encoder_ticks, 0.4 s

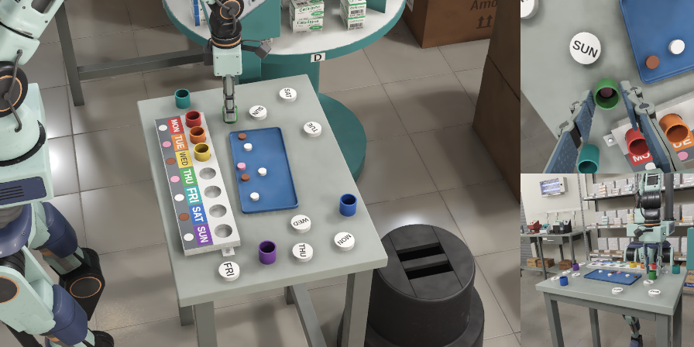R joints -30 44 -14 101 15 37 19, 503 171 41, 0 -1 -100, -18 -98 1, 39. Torso joints 421. Camera 226 -1313 1329, 16 69 -71, 97 -24 -1
1701,2550,1894,3196,2217,2469,2263,39,421

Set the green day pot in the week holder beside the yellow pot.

1701,2550,1894,3196,2217,2469,2263,28,421
